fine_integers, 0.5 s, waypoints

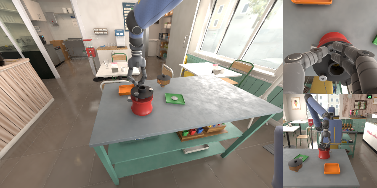R 723 -58 1031, 0 0 -100, 1 -100 0, 7, tips 0 -15 176, 15 15 177, -15 14 177. Camera 143 -14 1336, 82 -10 -57, -12 -99 0
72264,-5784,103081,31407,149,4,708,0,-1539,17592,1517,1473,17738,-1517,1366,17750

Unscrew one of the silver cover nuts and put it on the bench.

72023,-5752,103845,30206,8721,8,835,0,-1655,17585,1517,1614,17735,-1517,1484,17711
